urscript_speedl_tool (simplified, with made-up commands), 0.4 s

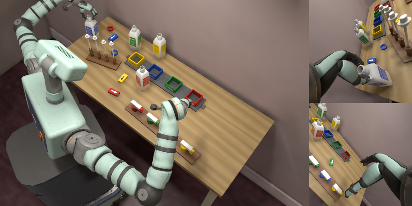R 108 1055 593, 0 100 0, 57 0 82, 81, tips 13 -10 103, 18 89 104, 3 90 105. L -365 1221 1309, 0 100 0, -100 0 -1, 34, tips 13 -16 104, 20 -62 105, 6 -63 105. Base. Camera 1385, 0 85 52, 100 0 0

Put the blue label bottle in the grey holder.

right: speedl(in_tool([0.000, 0.000, 0.000, 0.00, 0.00, 0.00]), a=5)
right: rq_move(0)
right: set_thumb([0.000, 0.000, 0.000])
right: set_index([0.000, 0.000, 0.000])
right: set_middle([0.000, 0.000, 0.000])
left: speedl(in_tool([0.001, 0.003, -0.005, 0.00, 0.00, 0.00]), a=5)
left: rq_move(144)
left: set_thumb([0.000, 0.000, 0.000])
left: set_index([0.000, 0.000, 0.000])
left: set_middle([0.000, 0.000, 0.000])
set_base([0.000, 0.000, 0.000])
